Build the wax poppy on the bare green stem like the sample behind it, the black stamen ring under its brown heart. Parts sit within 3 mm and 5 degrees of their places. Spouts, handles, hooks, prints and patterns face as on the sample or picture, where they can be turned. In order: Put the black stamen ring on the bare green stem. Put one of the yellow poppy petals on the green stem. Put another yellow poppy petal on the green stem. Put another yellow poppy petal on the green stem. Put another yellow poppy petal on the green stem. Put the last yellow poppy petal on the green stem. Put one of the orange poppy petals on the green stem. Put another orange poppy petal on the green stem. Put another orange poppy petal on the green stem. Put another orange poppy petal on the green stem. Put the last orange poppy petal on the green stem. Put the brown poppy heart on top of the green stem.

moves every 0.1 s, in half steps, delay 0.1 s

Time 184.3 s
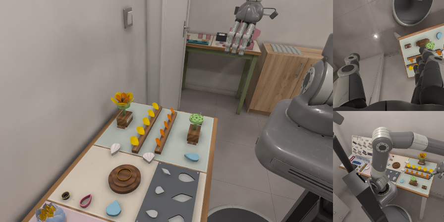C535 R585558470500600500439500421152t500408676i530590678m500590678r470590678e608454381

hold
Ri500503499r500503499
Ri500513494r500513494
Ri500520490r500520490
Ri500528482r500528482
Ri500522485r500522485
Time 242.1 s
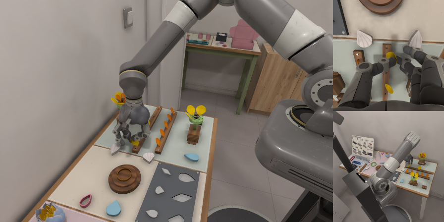C535 R473637397500600500404500528000t500507664i530546678m500524677r470546678e542498412

Rt500505498
R502498500
R502484500
R504468498
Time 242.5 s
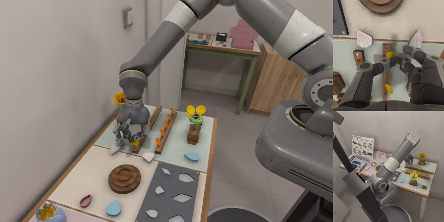C535 R473636397500600500404500528000t500508664i530546678m500525677r470546678e543497412

R520450495
R538438492500496500500
R554434495500486500500
R566436502500474498500
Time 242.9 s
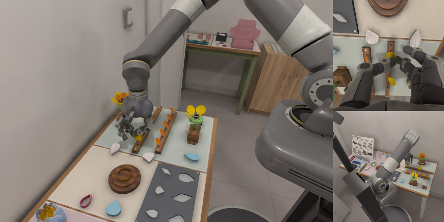C535 R477626396499600500404499526000t500509664i530546678m500525677r470546678e549490410

R576442510500458498500e580452506
R581450516498446498500
R585454523498440498500
R583454523500440498500
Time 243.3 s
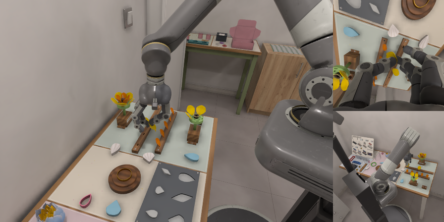C535 R494613398499600500400499497000t500509664i530546678m500525677r470546678e566478411

R581454520500440498500
R581456520500438498500
R579466520498430498500e586478495
R575474520498422498500e584490503
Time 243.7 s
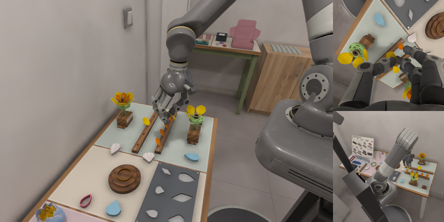C535 R512603403499600501413500452000t500509664i530546678m500525677r470546678e586468407

R569484520500416498500e578498504
R563492515500412498500
R557504513500410498500
R553516515500414498500
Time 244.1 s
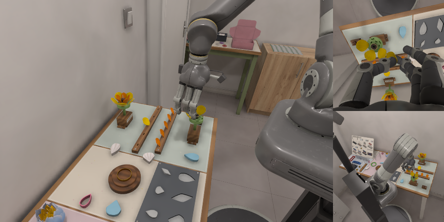C535 R528599406500600500459500409000t500509664i530546678m500525677r470546678e604467408

R536524510500442500500
R516528503500476500500
R502522500500494498500
R498512500500498498500
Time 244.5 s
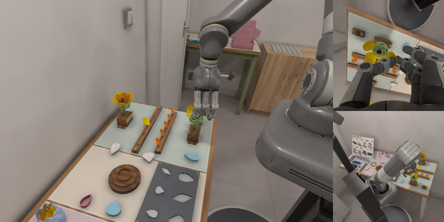C535 R536604409499600500503500400000t500509664i530546678m500525677r470546678e611470412

hold
R502500500
hold
hold
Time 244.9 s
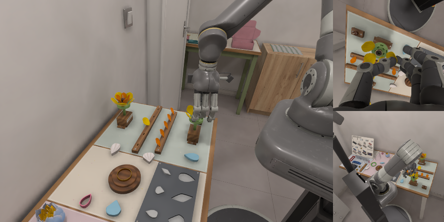C535 R536605409500600500503500400000t500509664i530546678m500525677r470546678e610471413

hold
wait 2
R500508502
R500516502500502500500
R500516502
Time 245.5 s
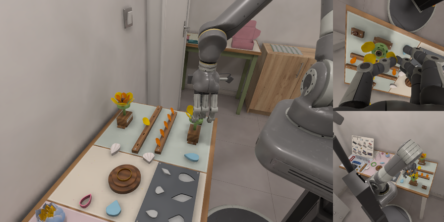C535 R536607409500600500503500400000t500509664i530546678m500525677r470546678e609471413

R500514500
R500512498
R500510500
R500508502
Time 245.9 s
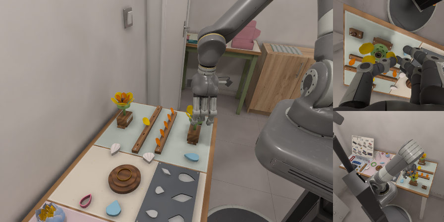C535 R536610409500600500503500400000t500509664i530546678m500525677r470546678e607472415

R500506500
R500504500
R500504502
R500504504
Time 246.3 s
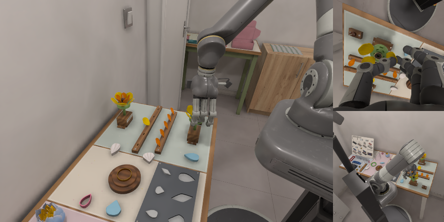C535 R536611409500600500503500400000t500509664i530546678m500525677r470546678e606473416

R500506504
R500508502
R500510502
R500510504
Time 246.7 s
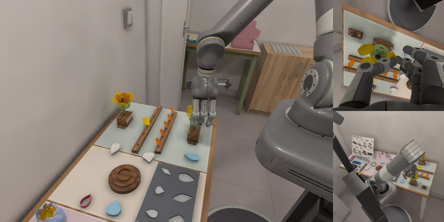C535 R536612409500600500503500400000t500509663i530546678m500526677r470546678e605474417

hold
R500502500
R500498496
hold
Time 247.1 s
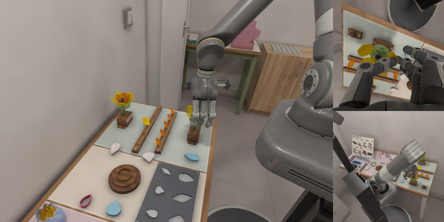C535 R536613409500600500502500400000t500509664i530546678m500526677r470546678e605474417

hold
hold
Rt500493505m500509500
Rt500490507
Rt500487509
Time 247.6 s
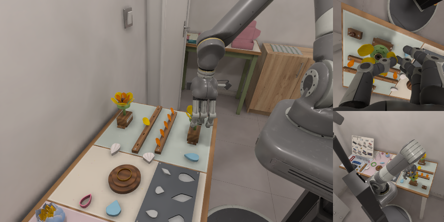C535 R536613409500600500503500400000t500507665i530546678m500528677r470546678e605474417

Rt500493505m500510500
Rt500499500m500510501
Rt500503497m500508501
Rm500504501
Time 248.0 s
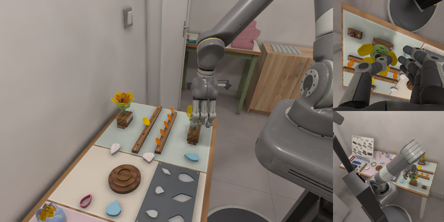C535 R536613409500600500503500400017t500499671i530546678m500539677r470546678e605474417

hold
hold
R500480500t500500499e516494493
R498460502500506500500e523486483
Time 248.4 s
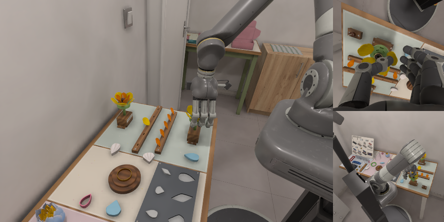C535 R536612409500600500503500400018t500501669i530546678m500543678r470546678e605474417

R483458509500530500500
R461466516500556500500
R447482523500576500500
R440496527500586500500
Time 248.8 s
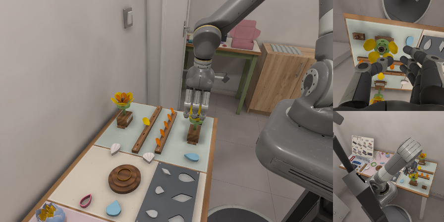C535 R530604412500600500472500404018t500501668i530546678m500543678r470546678e606471413

R436508529500590500500e441514513
R432516528500590500500e437520519
R426524532500590500500e429526520
R420530534502590502500e425532522
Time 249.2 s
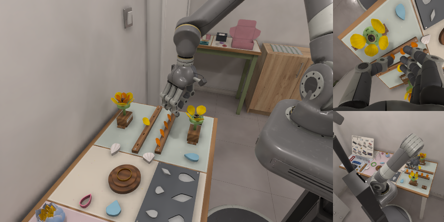C535 R515606418501600500417500445018t500501668i530546678m500543678r470546678e593473415

R418538536502586502500
R418544536500580502500
R422548534502570502500
R428554530502556500500
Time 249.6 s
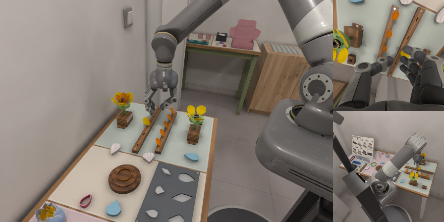C535 R495617427501600499401501512018t500501668i530546678m500543678r470546678e571485421

R441560521502532502500
R453566515502512502500e455558522
R469560510
R480552505
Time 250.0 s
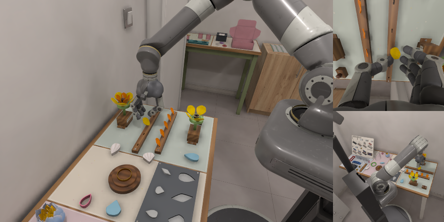C535 R485629430501600500404501528018t500501668i530546678m500543678r470546678e561495424

R490536503
R496522502
R500512500
R500506500
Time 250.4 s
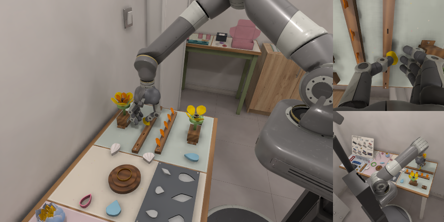C535 R482636431501600500404501528018t500501668i530546678m500543678r470546678e556502426

hold
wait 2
Rt500509494m500493502
R500500500m500488499
Rm500487498
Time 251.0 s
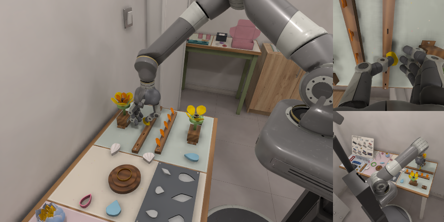C535 R482637431500600500404500527008t500506665i530546678m500538679r470546678e556502426

Rm500486497
Rm500488498
Rm500490499
Rt500499500m500489498
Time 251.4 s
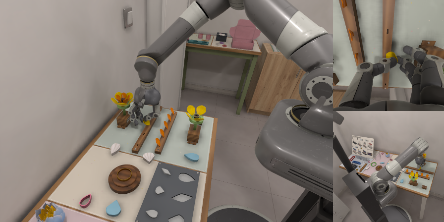C535 R482637431500600500404500527000t500509662i530546678m500527677r470546678e556502426

Rt500498501m500489497
Rt500499502
Rt500501501
Rt500503500
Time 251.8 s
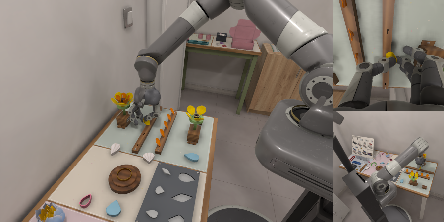C535 R482636431500600500404500527000t500507664i530546678m500525677r470546678e556502426

Rt500504499
R502500500
R502486498
R506468498
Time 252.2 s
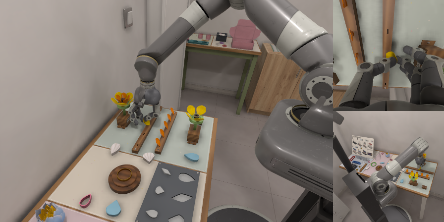C535 R482635431500600500404500527000t500509664i530546678m500525677r470546678e556501426

R522448493
R539436488500494500500
R555432485500474500500
R567434482498450500500e575446490
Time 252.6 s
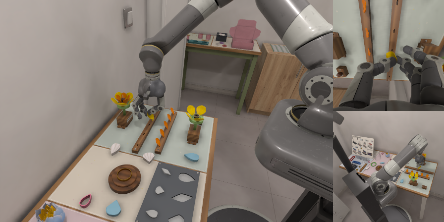C535 R489624429500600501403500523000t500509664i530546678m500525677r470546678e562493423

R571444480498430500500e578454494
R573454480500416498500e575462492
R571458480500408498500
R571458480498406498500
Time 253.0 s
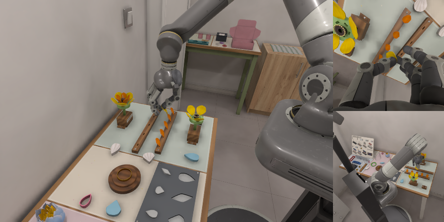C535 R506611424499600501409500459000t500509664i530546678m500525677r470546678e584479420

R571456482498408498500
R569460482500410498500e575474484
R561468483500408498500
R555476485498408498500
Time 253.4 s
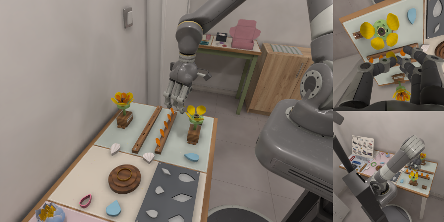C535 R520603420499600501450500413000t500509664i530546678m500525677r470546678e597474416

R549484487498408498500
R543488488500408498500e554506501
R539492488500408500500e550512507
R537496490498410500500e546512507
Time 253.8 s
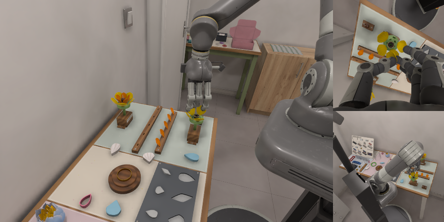C535 R532599417500600500528500404000t500509664i530546678m500525677r470546678e613473415

R534500492500410498500e542512506
R535504490500408498500
R535508490500408500500
R531516492500414500500
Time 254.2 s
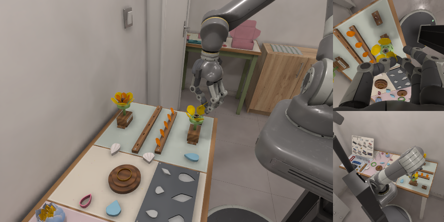C535 R540600415500600500584500446000t500509664i530546678m500525677r470546678e622476416

R520524493500442500500
R508528496500474500500
R502520500500492498500
R502510500500498498500
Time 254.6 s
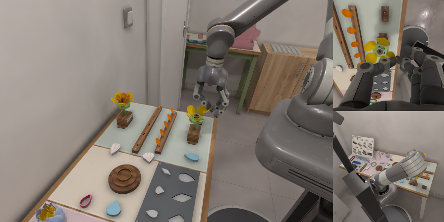C535 R543605414500600500596500471000t500509664i530546678m500525677r470546678e624478418

hold
R500500500500500500500
hold
hold
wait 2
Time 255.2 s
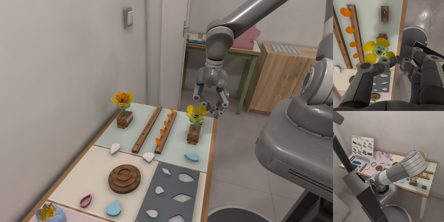C535 R543605414500600500596500472000t500509664i530546678m500525677r470546678e623479419

hold
R502508500
R502514498500502500500
R502516498
R500516500
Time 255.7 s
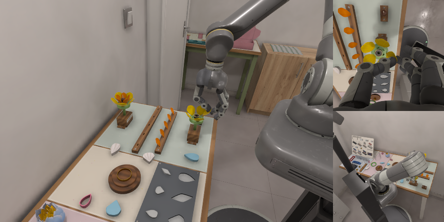C535 R543607414500600500596500471000t500509664i530546678m500525677r470546678e622479420

R500512500
R500510500
R500508498
R500506500
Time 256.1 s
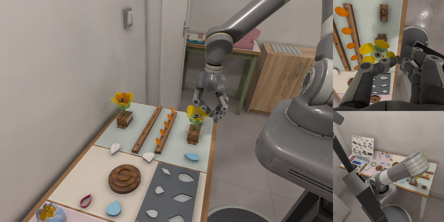C535 R543610414500600500596500471000t500509664i530546678m500525677r470546678e621480421

R498504502
R498504502
R496504500
R496506500
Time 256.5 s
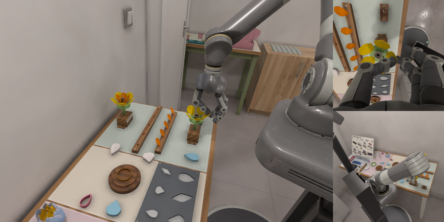C535 R542611414500600500596500471000t500509664i530546678m500525677r470546678e619481422

R498508502
R498510502e499510512
R498510500
hold
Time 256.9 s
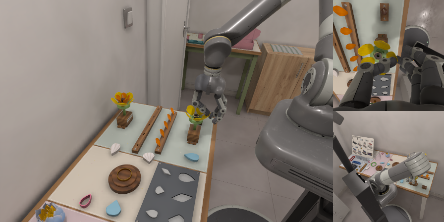C535 R542613414500600500596500471000t500509664i530546678m500526677r470546678e619482424

R500502500
R502498500
R502498500
hold
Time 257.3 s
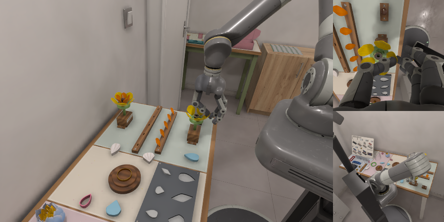C535 R542613414500600500596500471000t500509664i530546678m500526677r470546678e619482424

hold
Rt500496503m500509500
Rt500495504
Rt500493505
Rt500496503m500510500
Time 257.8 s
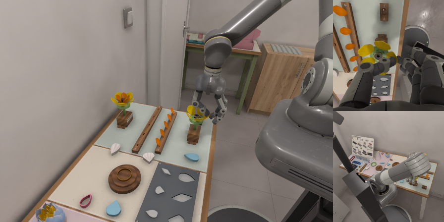C535 R542613414500600500596500471000t500507666i530546678m500531677r470546678e619482424

Rt500498500m500510500
Rt500499499
Rt500499499m500504501
hold
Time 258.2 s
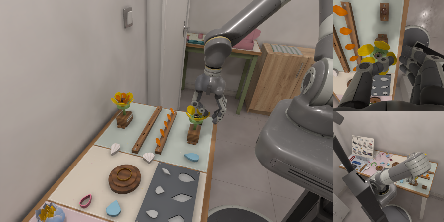C535 R542613414500600500596500471016t500503668i530546678m500542677r470546678e619482424

Rt500499500
hold
Rt500499500
hold
R500496500
R500480500
R500464502500506500500
